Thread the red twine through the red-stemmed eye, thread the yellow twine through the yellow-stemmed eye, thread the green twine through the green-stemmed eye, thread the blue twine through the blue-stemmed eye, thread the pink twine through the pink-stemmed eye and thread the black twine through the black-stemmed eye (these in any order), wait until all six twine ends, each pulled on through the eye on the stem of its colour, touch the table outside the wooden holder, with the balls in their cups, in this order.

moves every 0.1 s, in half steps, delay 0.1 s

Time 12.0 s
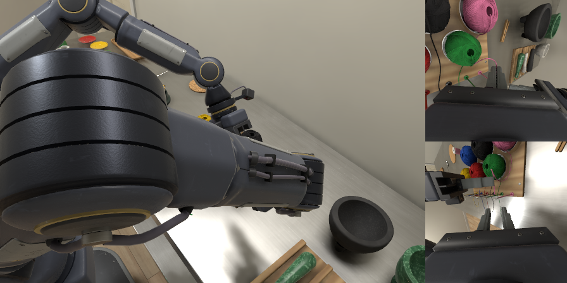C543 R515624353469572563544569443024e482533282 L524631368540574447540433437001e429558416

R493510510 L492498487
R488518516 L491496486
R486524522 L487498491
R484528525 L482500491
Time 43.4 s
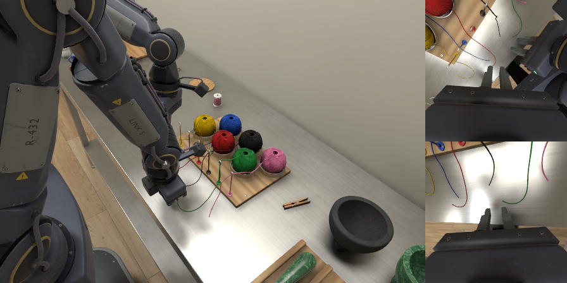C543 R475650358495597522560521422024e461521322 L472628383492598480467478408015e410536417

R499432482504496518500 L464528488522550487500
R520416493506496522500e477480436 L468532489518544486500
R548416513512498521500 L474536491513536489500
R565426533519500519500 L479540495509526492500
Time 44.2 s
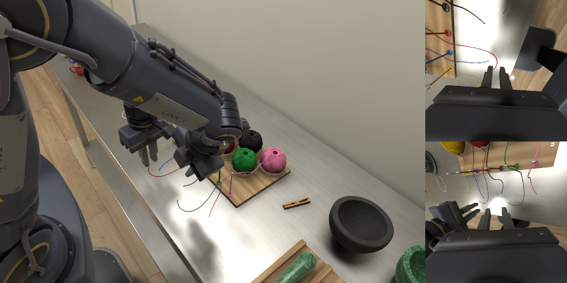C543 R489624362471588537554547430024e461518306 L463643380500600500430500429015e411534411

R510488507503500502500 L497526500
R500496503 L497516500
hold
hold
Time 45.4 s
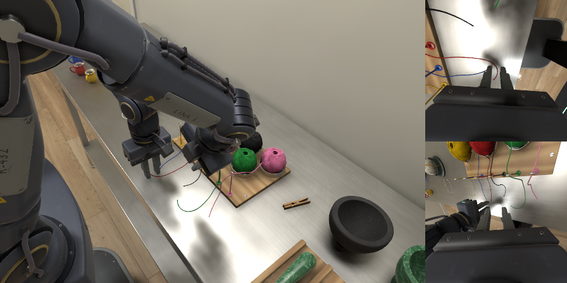C543 R492623363470587539553550431024e462518306 L464654380500600500419500441018e418540412

L498504499500500500496
L498502499
hold
L497502500500500500497
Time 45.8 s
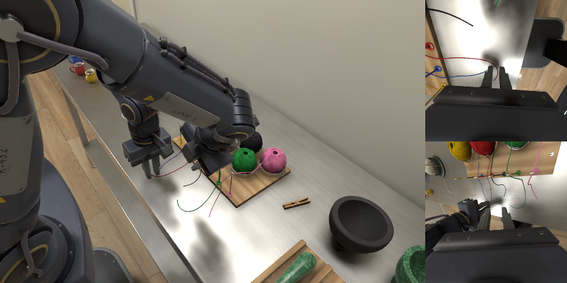C543 R492623363470587539553550431024e462518306 L464654380500600500419500441014e418540412

hold
L496502499500500500497
hold
L498502499500500500497
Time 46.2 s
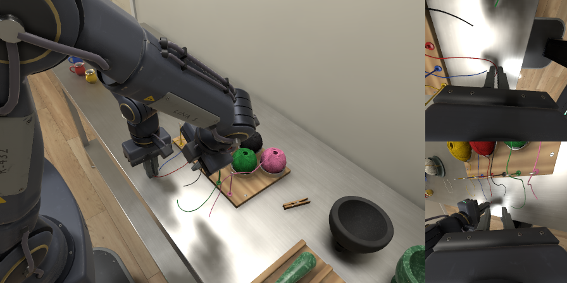C543 R492623363470587539553550431024e462518306 L464654380500600500419500441006e418540412

hold
hold
hold
R499498502 L498492499500496500500
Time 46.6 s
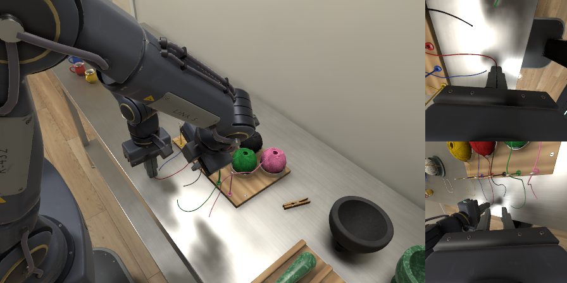C543 R492622363470587539553550431024e462518306 L464654380500600500419500441001e418540412

R500498503502500501500 L500478500500490500500
R498500506504502501500 L503456502499476502500
R498500509504502501500 L509440504498460503500
R499500512504502501500 L520440507494440505500
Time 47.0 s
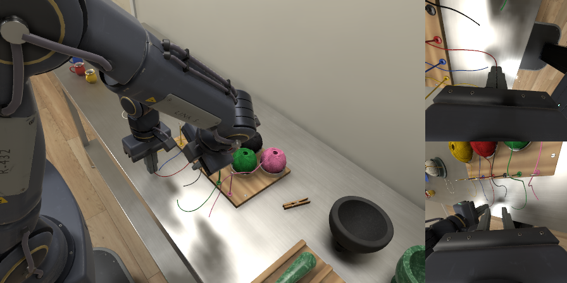C543 R492623364470586541552551431024e463519307 L464649380499600500427499432001e416538411

R501500516506502502500 L530446510490426510500
R501500518509504502500 L533454512487418511500
R502500521510504503500 L535458510487416508500e496500509
R501500523512504501500 L535458513485416507500e491498508
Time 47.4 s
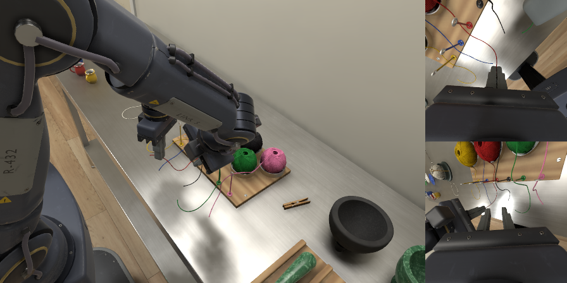C543 R493623368469584546550555433024e464519307 L471638382495599491471490405001e413535411

R501502528513504502500 L538456516482414504500e490496507
R501502528513504502500 L543458519480416503500e486496509
R501500528513504502500 L549460524477418498500e486500519
R501500526513504502500 L562470538468426494500
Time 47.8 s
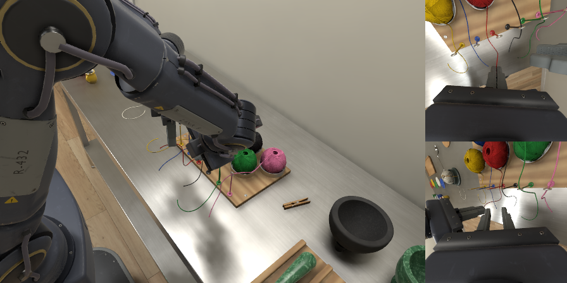C543 R493623373469579554547562437024e467521309 L479629385502597477530478407001e411534413

R502502524510504503500 L574478552459436488500
R502502521509502502500 L575492553459454482500
R500500517509502502500 L570500547463466480500
R498500513507502500500 L557514524467474481500
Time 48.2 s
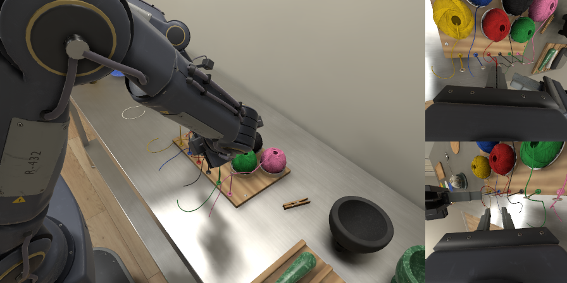C543 R494624378469574560545567441024e470523310 L494626395524587457561452437001e409540422

R498500509504502501500 L542524501475480484500
R498498506 L527526487482486487500
R499498504503500500500 L517518487488490489500
L508508493
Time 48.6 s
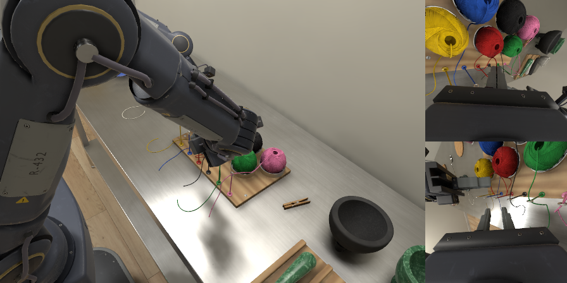C543 R494624380469572562544569442024e471523310 L503631396538576447562437454001e411549431

hold
hold
hold
R497502500 L494500498498502503500
R495504504 L491500498495506506500
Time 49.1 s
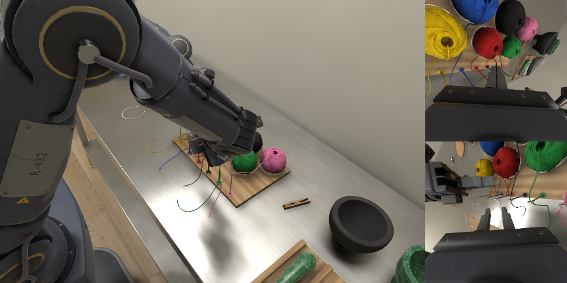C543 R494624380470572563544569443024e472524310 L503631395540574447562435456001e411550432

R493512510 L488500499491508508500
R492518514 L488500499492506507500
R491522516 L488500496496504505500
R490522517 L487500491
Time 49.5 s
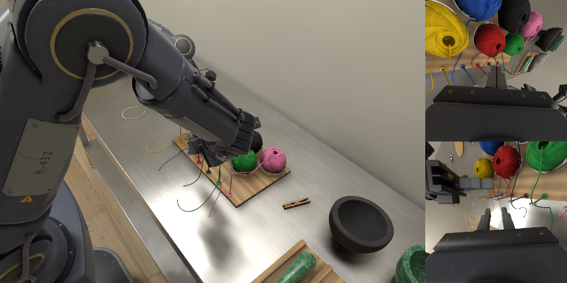C543 R493627382469572563544569443024e473525312 L502631395534574442563436456001e412553433

R490522517 L485500487
R491520516 L483502485
R493514512 L483502485
R495508506 L485502487
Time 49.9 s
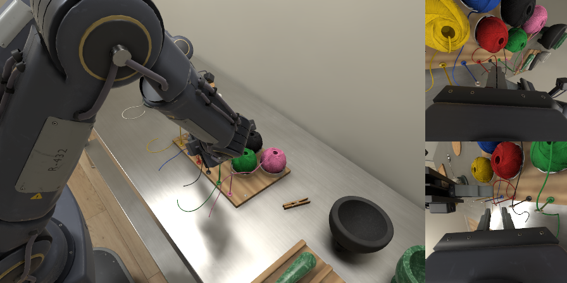C543 R492631386469572563544569443024e475527315 L499632393533574441563436456001e411551433

L490500490
R497500500
hold
hold
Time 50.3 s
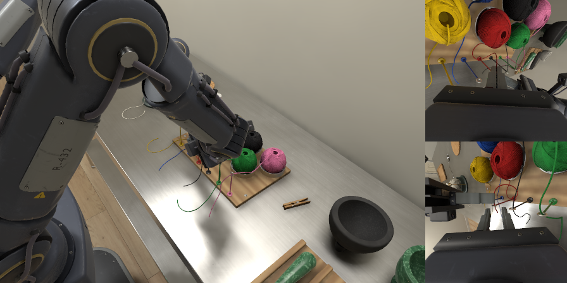C543 R491633387470572563544569443024e476528316 L497632391533574441563436456001e410551433

R498500499500500500497
R498500499500500500496
R498498499
hold
R498498499
R498500499500500500497
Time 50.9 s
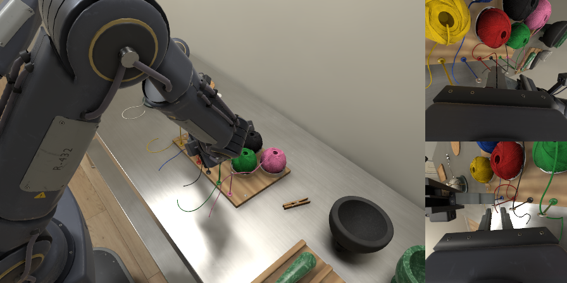C543 R491633387469572563544569443020e476528316 L497632391533574441563436456001e410551433

hold
R498498499500500500497
hold
R498498499500500500497
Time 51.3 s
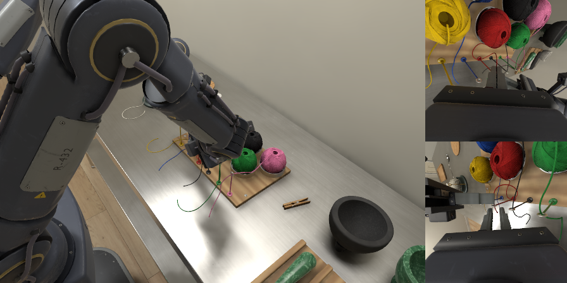C543 R492633387469572563544569443014e476528316 L497632391533574441563436456001e410551433

hold
R497498500500500500497
hold
R498498499500500500497
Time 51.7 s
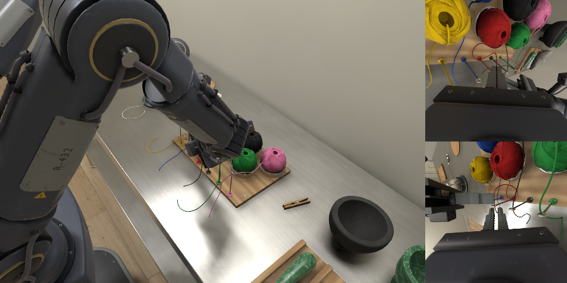C543 R491633387469572563544569443007e476528316 L497632391533574441563436456001e410551433

hold
hold
L497498500500500500514
hold
hold
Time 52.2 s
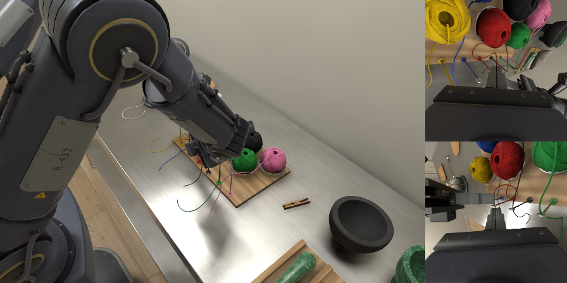C543 R492633387469572563544569443000e476528316 L497632391533574441563437456001e410551433

hold
hold
hold
hold
